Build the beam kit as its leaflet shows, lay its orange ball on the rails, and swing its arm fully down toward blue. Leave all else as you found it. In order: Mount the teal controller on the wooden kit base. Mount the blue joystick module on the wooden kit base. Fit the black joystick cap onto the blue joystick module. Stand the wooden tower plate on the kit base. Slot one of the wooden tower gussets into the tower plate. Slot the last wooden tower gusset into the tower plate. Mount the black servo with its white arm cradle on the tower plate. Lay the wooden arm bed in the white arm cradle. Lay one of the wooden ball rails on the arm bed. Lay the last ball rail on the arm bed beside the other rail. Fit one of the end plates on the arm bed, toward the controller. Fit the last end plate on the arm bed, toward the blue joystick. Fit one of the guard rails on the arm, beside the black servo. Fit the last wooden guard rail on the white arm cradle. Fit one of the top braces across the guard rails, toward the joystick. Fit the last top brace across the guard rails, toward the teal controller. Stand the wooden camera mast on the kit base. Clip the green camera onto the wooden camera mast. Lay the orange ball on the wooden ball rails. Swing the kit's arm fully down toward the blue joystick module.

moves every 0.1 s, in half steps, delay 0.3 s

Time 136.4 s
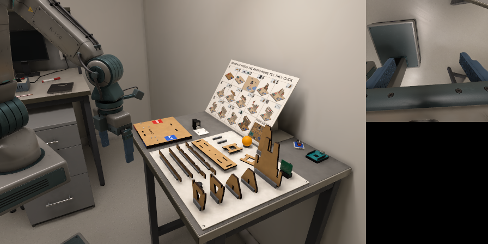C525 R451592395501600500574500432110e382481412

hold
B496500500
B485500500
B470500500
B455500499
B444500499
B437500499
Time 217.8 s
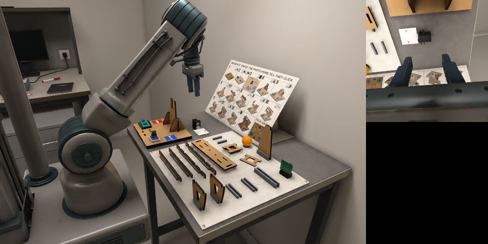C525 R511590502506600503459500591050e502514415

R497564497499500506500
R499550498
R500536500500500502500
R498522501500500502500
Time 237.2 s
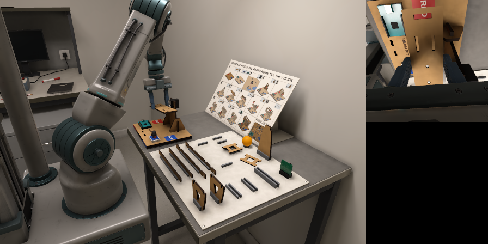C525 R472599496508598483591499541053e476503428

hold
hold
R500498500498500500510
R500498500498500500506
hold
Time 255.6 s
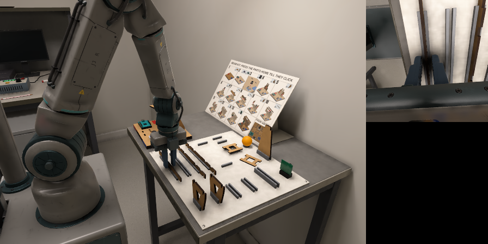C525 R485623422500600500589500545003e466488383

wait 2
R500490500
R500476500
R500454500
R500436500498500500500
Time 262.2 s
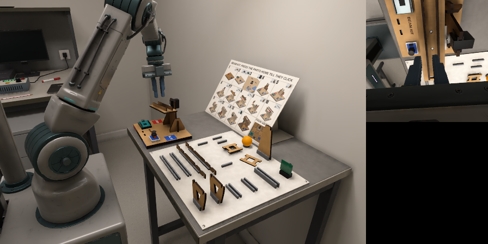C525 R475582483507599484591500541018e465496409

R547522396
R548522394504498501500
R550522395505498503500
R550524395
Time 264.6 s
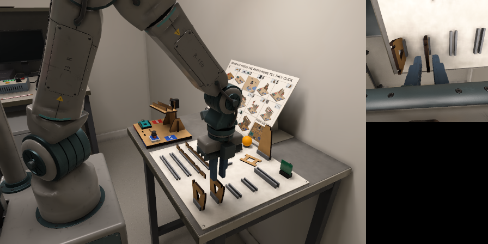C525 R521606384500600500590500545018e463486358

R500524502
R500534502
R500534500
R500528500
R498520500
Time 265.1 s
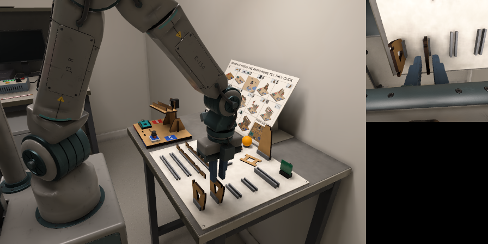C525 R521609384500600500590500545018e466488358

R500510500
hold
hold
R500500500
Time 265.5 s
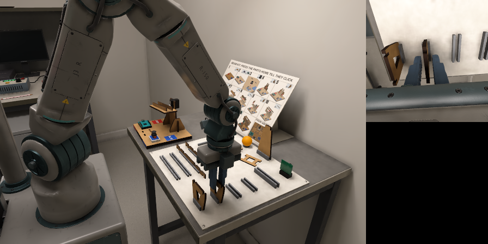C525 R521614384500600500590500545018e469489358

hold
R500500500500500500482
hold
hold
hold
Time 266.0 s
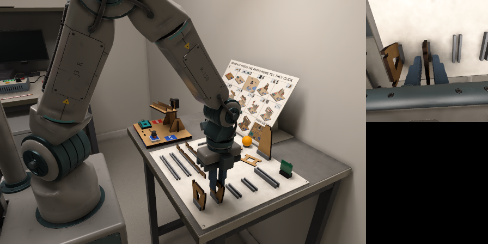C525 R521614384500600500590500545012e469489358

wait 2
R500490500
R500474500
R497450503500494500500
R493430511498484500500
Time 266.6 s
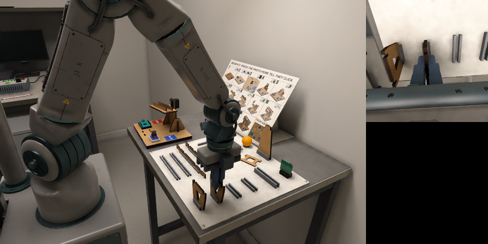C525 R521614384500600500590500545005e469489358

R483418529498476500500
R469420554496472499500
R455434578496470499500
R447452594496468499500
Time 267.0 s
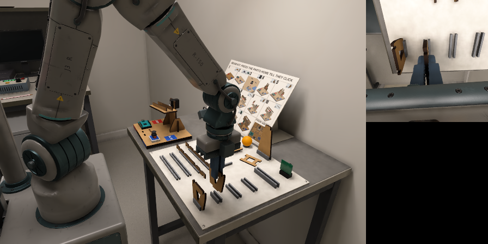C525 R520601387501600499585500553005e459484360

R443466600496468501500
R441470601496468501500
R441472601496468501500
R441470601496468499500
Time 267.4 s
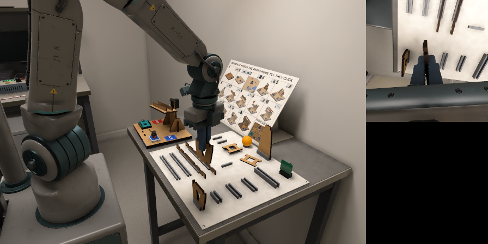C525 R510590404502600496572501570005e448481368

R443470602496468501500
R443470602496468501500
R443472602496468501500e531508516
R443472602496468501500
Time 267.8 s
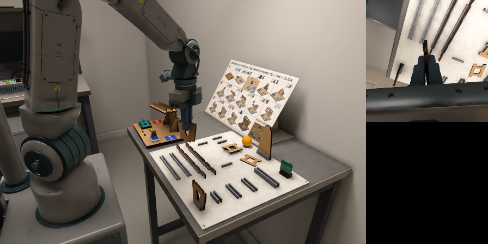C525 R498584425504600493554504584005e445480373

R443472602496470501500
R444474606495470503500
R446476606495468503500
R452480608495468503500
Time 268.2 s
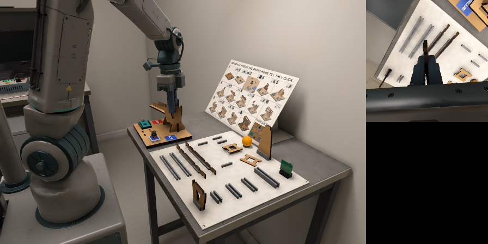C525 R486578445505599491535507594005e452482378

R455482611496468501500
R457484613496468501500
R460488614495468503500
R466492615495470503500
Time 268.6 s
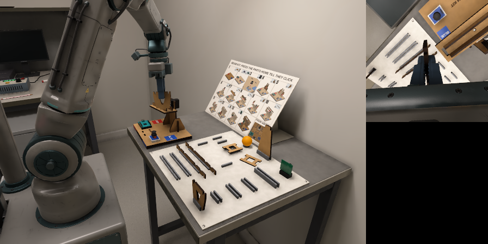C525 R476574467506599488513511598005e464489391

R470496616495470503500
R474500619495468503500
R475504613495468503500
R479512606495472503500
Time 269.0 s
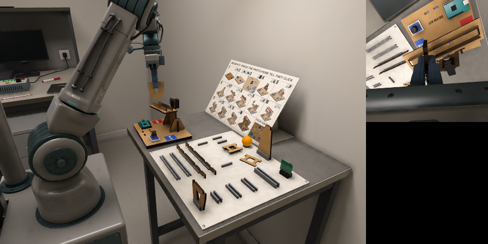C525 R469572490506599485491515598005e470500412

R483528587496474501500
R492548560498478501500
R498556533498480501500
R504554509500484502500
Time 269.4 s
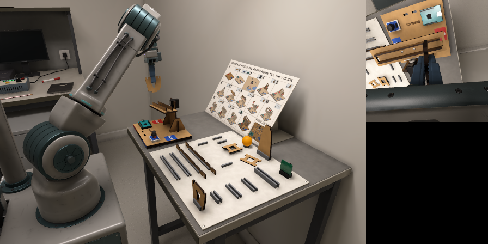C525 R464574511507598482471519594005e466516434

R502546499500488502500e516516502
R503534495e517512498
R501520494
hold
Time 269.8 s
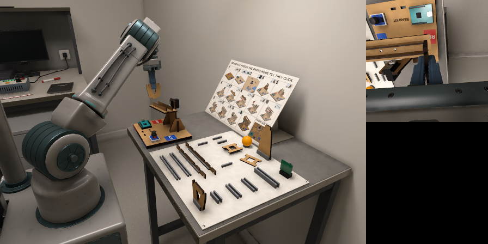C525 R464585515509598482460520590005e467522438

hold
hold
hold
R500502500
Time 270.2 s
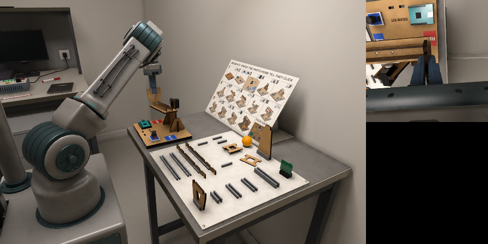C525 R464588515508598482460520589005e468523438

R500506498
R501510496
R501510496
R500510498
R500510498
R500510498
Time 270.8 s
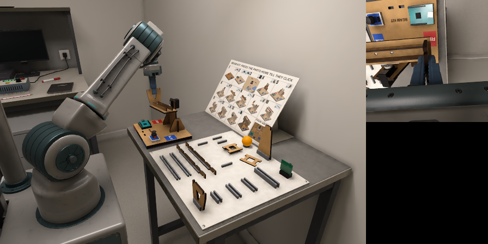C525 R464589514508598482460520589005e469523438

R501510496
R501512496
R500512498
R501516496
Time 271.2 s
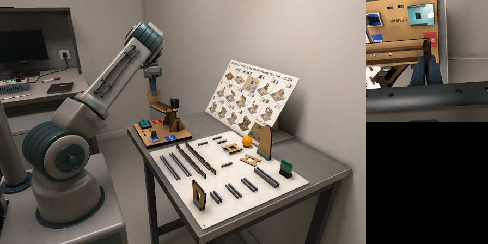C525 R464591514508598482460520589005e469523437

R501520496
R501520496
R501520496
R501518496
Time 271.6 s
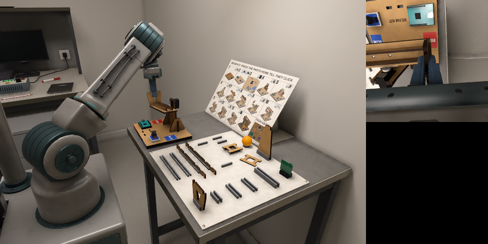C525 R464592514509598483460519590005e469523437

R500512498
R500508498
R500502500
R500498500
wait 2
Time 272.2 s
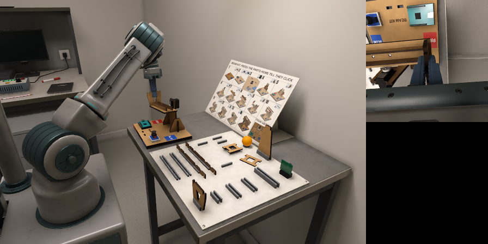C525 R464592514508598482460520589005e469523437

R500498500500500500513
hold
hold
hold
R500494500
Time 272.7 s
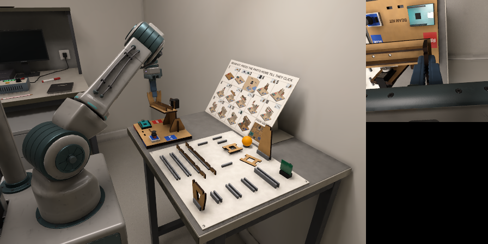C525 R464591514508598482460520589018e469523437

R497478503
R496458507500504500500
R493436511500508500500
R495418511500516498500
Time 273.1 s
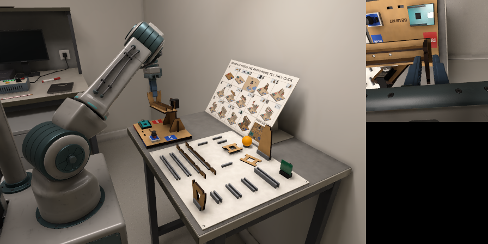C525 R464590514508598482460520589018e469523438

R497400505501522496500
R502402482503528497500
R515422446503530497500
R529454412503530497500e535430414
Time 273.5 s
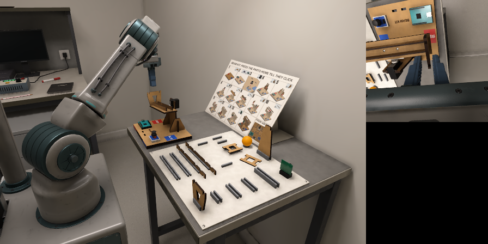C525 R463574516508598482469520593018e463520439

R535492395503530497500e543430395
R536518391502530499500e536434391
R534532391502530499500
R532532391502530499500
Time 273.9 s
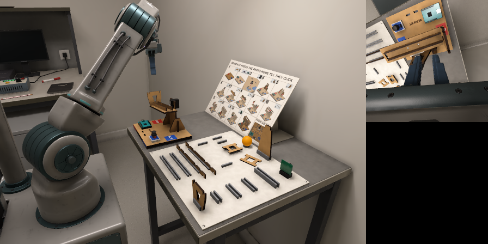C525 R468564502506598483490518598018e468508424

R532534391502530499500
R534532393502530499500
R536532393502530499500
R536532393503530497500
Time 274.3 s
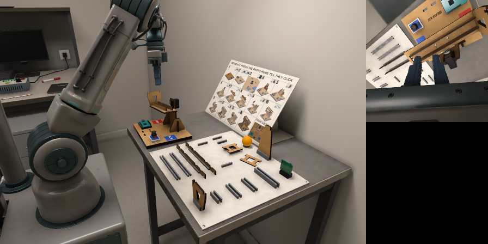C525 R474571480504599484511516598018e469496403

R534532393505528497500
R534532393504528499500
R534532393504530499500
R536532393504530499500
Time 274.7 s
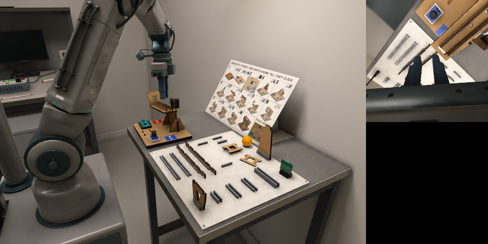C525 R481578458503599486531513594018e462487387

R533532395505530497500
R534532393504530499500
R536532393504530499500
R536532393504528499500
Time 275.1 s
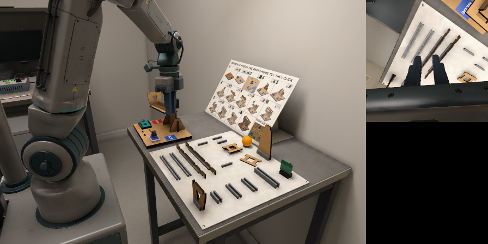C525 R488584437501599489550509586018e451482377

R533534395505528497500
R533534395505530497500
R535532395504530499500
R535532397506528499500
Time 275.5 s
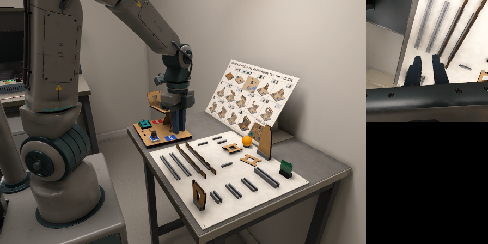C525 R495591416500600493566505575018e444480372

R532532401506526499500
R530528410504526499500
R527524422502522499500e522506468
R522522433502518499500
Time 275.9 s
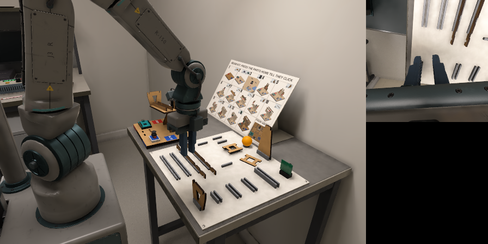C525 R502598395500600497580502560018e444480368

R518520443502516499500
R514520460502512499500
R509522480502508499500
R502520492
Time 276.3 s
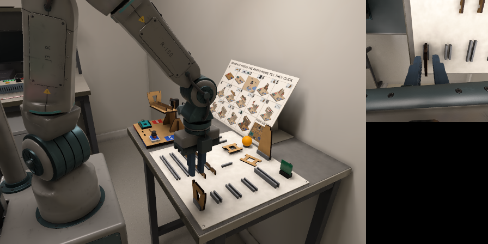C525 R507602381500600500588500548018e448481362

R499512498500502500500
hold
hold
R500510500
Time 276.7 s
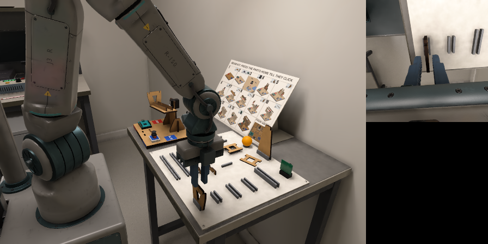C525 R508606378501600501589499545018e451482360

R500524500
R500534500
R500534500
R500526500
